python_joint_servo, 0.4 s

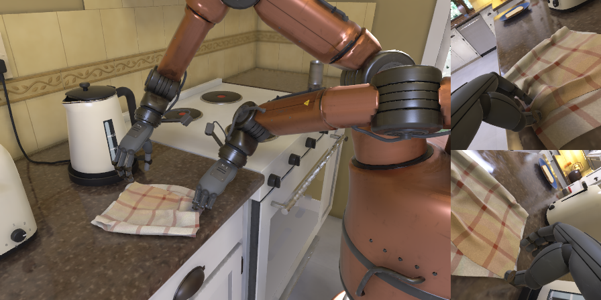R joints 52 33 -29 96 74 46 -132, 273 -621 967, 1 -7 -100, 100 0 1, 44, tips 12 11 104, 18 67 105, 3 67 105, -11 68 102. L joints -54 102 48 58 -112 71 138, 257 -453 928, 3 -38 -92, -99 -13 2, 6, tips 13 -26 104, 13 -53 105, 6 -37 60, -8 -34 54. Torso joints 205. Camera 740 -80 1353, -76 -48 -43, -53 85 0
right.servo_j([0.908, 0.568, -0.498, 1.678, 1.296, 0.797, -2.312])
right.gripper.move(0.044)
right.move_thumb(0.012, 0.011, 0.104)
right.move_index(0.018, 0.067, 0.105)
right.move_middle(0.003, 0.067, 0.105)
right.move_ring(-0.011, 0.068, 0.102)
left.servo_j([-0.937, 1.773, 0.833, 1.010, -1.963, 1.240, 2.414])
left.gripper.move(0.006)
left.move_thumb(0.013, -0.026, 0.104)
left.move_index(0.013, -0.053, 0.105)
left.move_middle(0.006, -0.037, 0.060)
left.move_ring(-0.008, -0.034, 0.054)
torso.move(0.205)

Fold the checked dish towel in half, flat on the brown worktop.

right.servo_j([0.907, 0.566, -0.499, 1.678, 1.293, 0.798, -2.309])
right.move_thumb(0.012, 0.010, 0.104)
right.move_middle(0.003, 0.068, 0.105)
left.servo_j([-0.942, 1.781, 0.844, 1.005, -1.992, 1.264, 2.414])
left.gripper.move(0.009)
left.move_thumb(0.012, -0.024, 0.104)
left.move_index(0.013, -0.055, 0.106)
left.move_middle(0.005, -0.036, 0.061)
left.move_ring(-0.008, -0.034, 0.055)
torso.move(0.204)
